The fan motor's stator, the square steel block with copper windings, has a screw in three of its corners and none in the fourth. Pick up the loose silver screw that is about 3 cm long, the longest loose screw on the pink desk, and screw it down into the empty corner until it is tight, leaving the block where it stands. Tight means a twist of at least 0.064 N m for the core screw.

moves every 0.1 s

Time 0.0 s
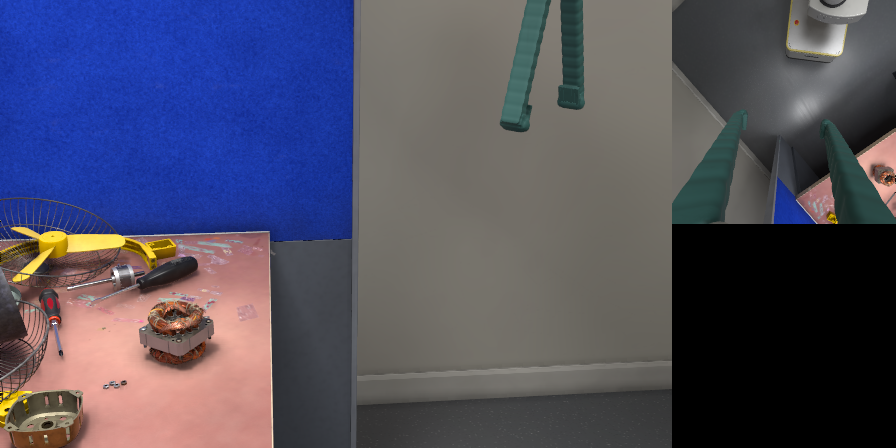C522 R588580576500600500437500423190e662481470

R500500500500500500460
R493503498500498500460
R481507494500496500460
R466513490500493500500
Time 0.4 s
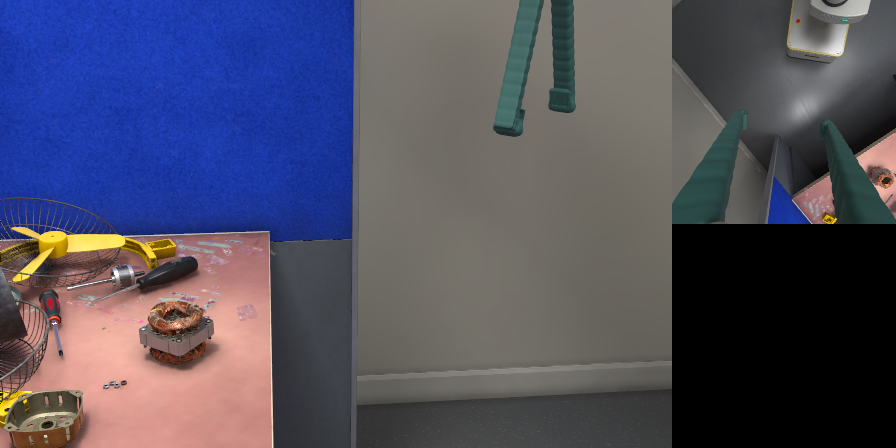C522 R583582574500600500440500420187e660482470

R454517487500490500500
R448521486500489501460
R447521486500488501460
R448520485499488501460
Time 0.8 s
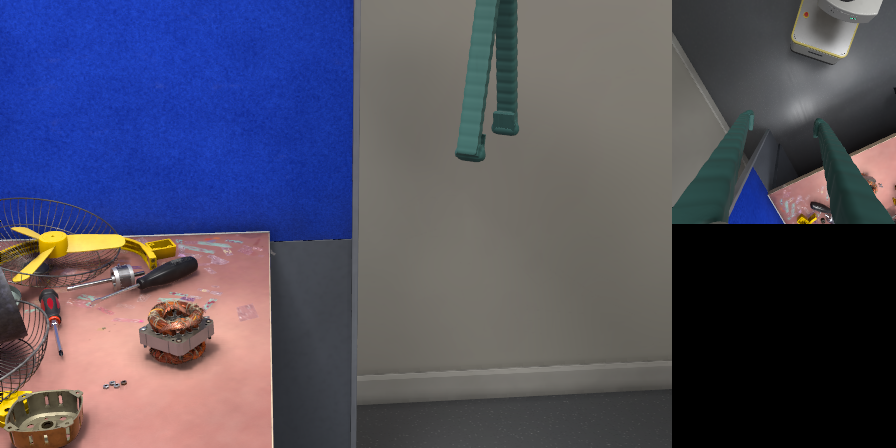C522 R561590568502600500454501411153e648485472

R447521485499488502460
R448520485500489502460
R448519486500489502460
R447521486500488502460
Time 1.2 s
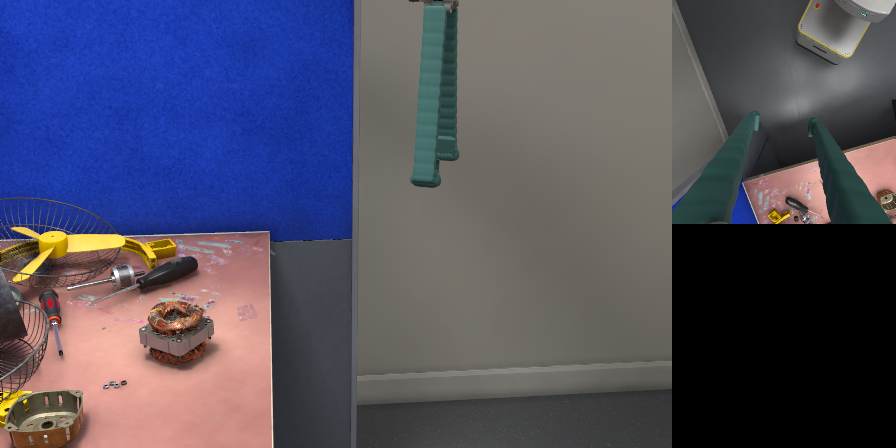C522 R538599562501600501470501405126e635491475

R448521486499488502460
R447520485499489502460
R448521485500489501460
R447520485500488501460
